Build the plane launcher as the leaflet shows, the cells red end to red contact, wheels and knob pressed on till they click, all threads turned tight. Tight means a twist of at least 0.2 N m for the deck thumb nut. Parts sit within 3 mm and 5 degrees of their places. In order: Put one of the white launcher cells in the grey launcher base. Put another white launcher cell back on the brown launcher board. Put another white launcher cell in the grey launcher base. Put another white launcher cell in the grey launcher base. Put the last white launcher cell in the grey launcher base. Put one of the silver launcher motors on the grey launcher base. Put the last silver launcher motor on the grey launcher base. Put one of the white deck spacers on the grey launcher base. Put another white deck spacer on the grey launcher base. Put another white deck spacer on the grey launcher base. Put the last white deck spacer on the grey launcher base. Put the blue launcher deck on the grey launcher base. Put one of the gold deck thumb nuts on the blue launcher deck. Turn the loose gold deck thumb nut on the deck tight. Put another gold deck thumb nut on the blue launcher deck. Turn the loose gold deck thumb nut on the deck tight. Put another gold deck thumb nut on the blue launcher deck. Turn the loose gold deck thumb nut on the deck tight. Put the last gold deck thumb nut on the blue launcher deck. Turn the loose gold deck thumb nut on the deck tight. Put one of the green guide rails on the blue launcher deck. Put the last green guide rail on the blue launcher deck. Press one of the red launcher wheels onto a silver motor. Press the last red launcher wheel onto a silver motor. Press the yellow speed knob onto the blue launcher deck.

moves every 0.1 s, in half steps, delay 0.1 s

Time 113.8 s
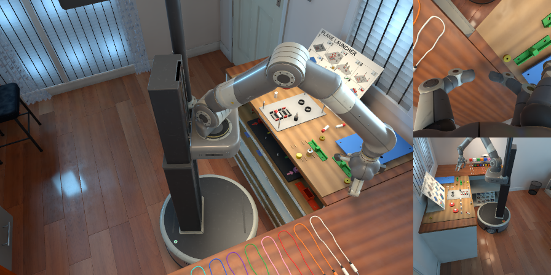C549 R623759407500600500539500592026t500474658i530624657m500524660r470619662e546632426

R507510615500460500500
R507514623500458500500
R506516621500460500500
R507516623500460500500
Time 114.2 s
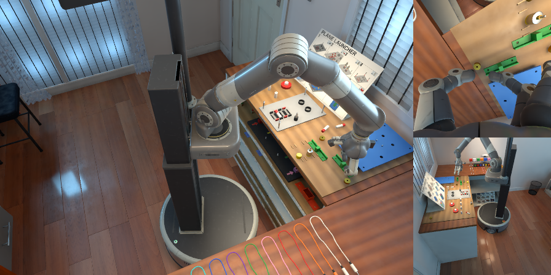C549 R625762434500600500509500600026t500474658i530624657m500524660r470619662e548630434

R506516621500458500500
R505516622501458502500
R507516623501458502500
R508516620502460499500
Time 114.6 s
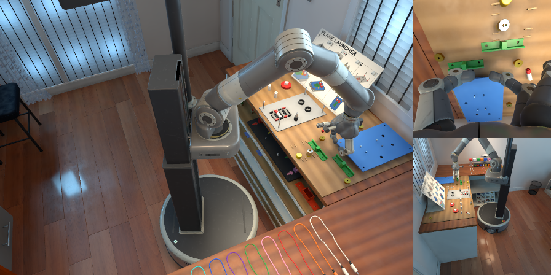C549 R626766461500600500477500597026t500474658i530624657m500524660r470619662e554631442

R506518621502460499500
R506520618500460500500
R507522613500462500500
R507522597502468499500
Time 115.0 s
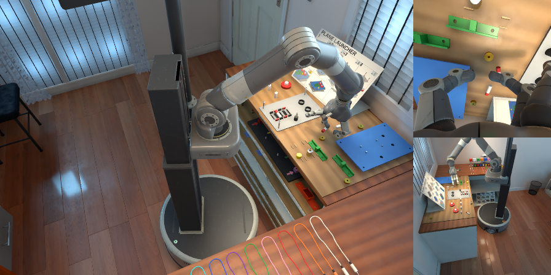C549 R628770488500600499448500585026t500474658i530624657m500524660r470619662e561636452

R504522570502476499500
R505522543500486500500
R505516522
R504510507
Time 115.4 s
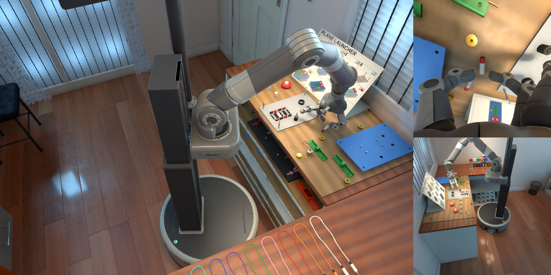C549 R629775502499600499435500576026t500474658i530624657m500524660r470619662e567641459

R503504500502500499500
hold
hold
hold
Rt500505506i500502498m500492503r500507494
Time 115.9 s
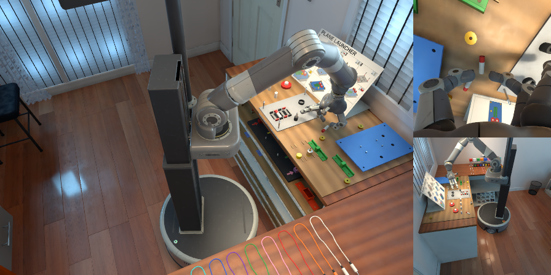C549 R630776502500600500435500576026t500474658i530624657m500524660r470619662e568642460

Rt500513506
Rt500514505i500502499m500492503
Rt500511503m500492502r500504496
Rt500505502m500492502
